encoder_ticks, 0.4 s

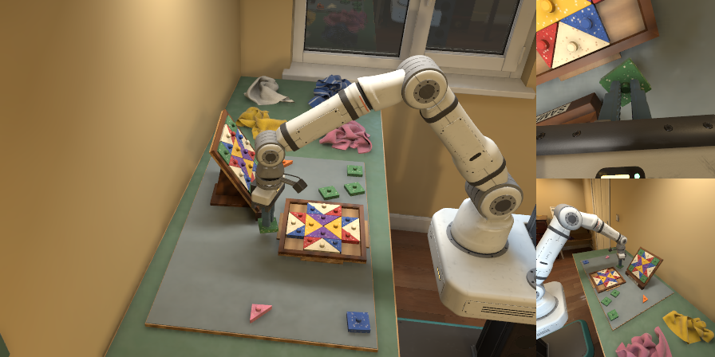R joints -10 34 89 0 57 26, 639 104 79, 0 -1 -100, 27 96 0, 12. Torso joints 451. Base. Camera 522 1093 925, 10 -81 -58, -99 -13 2
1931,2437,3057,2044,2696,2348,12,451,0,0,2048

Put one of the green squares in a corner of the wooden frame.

1966,2320,3233,2042,2640,2371,8,451,0,0,2048
